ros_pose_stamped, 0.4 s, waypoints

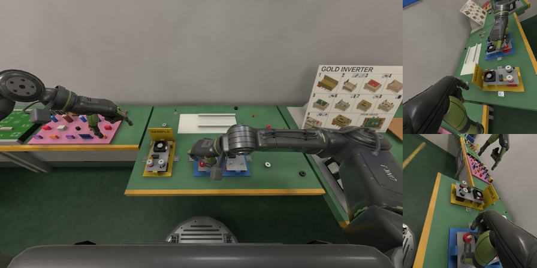R 343 -1 34, 0 1 -100, 50 87 0, 18, tips 17 24 107, 17 70 108, 6 45 69, -10 41 61, -22 40 56. L 419 304 146, 0 0 -100, -58 82 0, 59, tips 15 4 124, 15 -97 125, 7 -44 74, -10 -40 66, -21 -39 59. Base. Head 0 50. Camera 99 1 500, 64 0 -77, 0 -100 0
right_pose: {position: {x: 0.3431, y: -0.0011, z: 0.0342}, orientation: {x: -0.258, y: -0.966, z: -0.002, w: 0.003}}
right_gripper: {position: 0.0184}
right_thumb: {thumb_x: 0.0173, thumb_y: 0.0238, thumb_z: 0.1067}
right_index: {index_x: 0.0171, index_y: 0.0698, index_z: 0.1078}
right_middle: {middle_x: 0.0064, middle_y: 0.0447, middle_z: 0.0691}
right_ring: {ring_x: -0.0100, ring_y: 0.0409, ring_z: 0.0613}
right_little: {little_x: -0.0218, little_y: 0.0398, little_z: 0.0556}
left_pose: {position: {x: 0.4189, y: 0.3040, z: 0.1463}, orientation: {x: 0.304, y: -0.953, z: 0.001, w: 0.000}}
left_gripper: {position: 0.0591}
left_thumb: {thumb_x: 0.0146, thumb_y: 0.0035, thumb_z: 0.1241}
left_index: {index_x: 0.0148, index_y: -0.0973, index_z: 0.1251}
left_middle: {middle_x: 0.0066, middle_y: -0.0437, middle_z: 0.0741}
left_ring: {ring_x: -0.0101, ring_y: -0.0402, ring_z: 0.0657}
left_little: {little_x: -0.0214, little_y: -0.0391, little_z: 0.0593}
base: {forward: 0.0000, left: 0.0000, turn_left: 0.000}
head: {pan: -0.002, tilt: 0.872}

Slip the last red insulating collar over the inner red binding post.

right_pose: {position: {x: 0.3471, y: -0.0072, z: 0.0473}, orientation: {x: -0.258, y: -0.966, z: -0.003, w: 0.003}}
right_gripper: {position: 0.0177}
right_thumb: {thumb_x: 0.0173, thumb_y: 0.0242, thumb_z: 0.1066}
right_index: {index_x: 0.0171, index_y: 0.0701, index_z: 0.1078}
right_middle: {middle_x: 0.0064, middle_y: 0.0440, middle_z: 0.0732}
right_ring: {ring_x: -0.0102, ring_y: 0.0411, ring_z: 0.0651}
right_little: {little_x: -0.0216, little_y: 0.0397, little_z: 0.0584}
left_pose: {position: {x: 0.4191, y: 0.3042, z: 0.1461}, orientation: {x: 0.304, y: -0.953, z: 0.001, w: 0.000}}
left_gripper: {position: 0.0594}
left_thumb: {thumb_x: 0.0147, thumb_y: 0.0043, thumb_z: 0.1241}
left_middle: {middle_x: 0.0066, middle_y: -0.0438, middle_z: 0.0736}
left_ring: {ring_x: -0.0101, ring_y: -0.0403, ring_z: 0.0657}
left_little: {little_x: -0.0211, little_y: -0.0390, little_z: 0.0594}
base: {forward: 0.0000, left: -0.0001, turn_left: -0.001}
